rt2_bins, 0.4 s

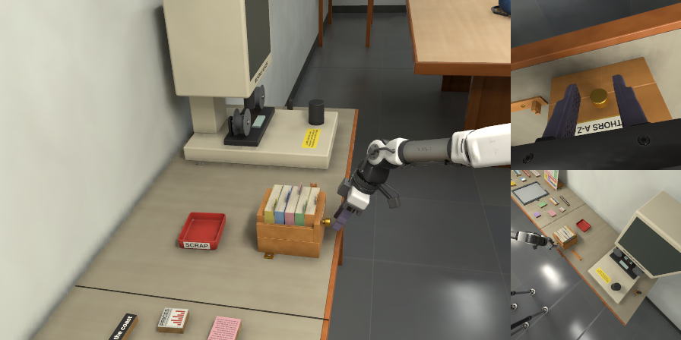R 762 136 71, 46 2 -89, -1 100 1, 38. Base. Camera 666 1172 821, 25 -83 -50, -97 -25 -6

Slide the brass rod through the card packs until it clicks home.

0 100 128 172 128 128 128 168 128 128 128
